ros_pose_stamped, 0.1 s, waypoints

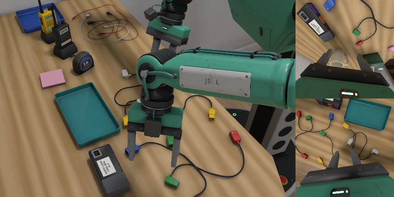R 455 55 951, 31 22 -93, 59 -81 0, 37. L 581 349 935, 16 32 -93, -87 50 2, 84. Camera 732 747 1536, -23 -68 -70, -95 33 0
right_pose: {position: {x: 0.4547, y: 0.0549, z: 0.9509}, orientation: {x: -0.933, y: -0.302, z: -0.184, w: 0.059}}
right_gripper: {position: 0.0375}
left_pose: {position: {x: 0.5811, y: 0.3487, z: 0.9353}, orientation: {x: -0.491, y: 0.852, z: 0.099, w: 0.154}}
left_gripper: {position: 0.0840}

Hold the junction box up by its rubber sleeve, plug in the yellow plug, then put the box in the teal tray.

right_pose: {position: {x: 0.3822, y: 0.1124, z: 0.9035}, orientation: {x: -0.877, y: -0.401, z: -0.240, w: 0.114}}
left_pose: {position: {x: 0.6309, y: 0.3288, z: 0.8965}, orientation: {x: -0.630, y: 0.736, z: 0.168, w: 0.184}}
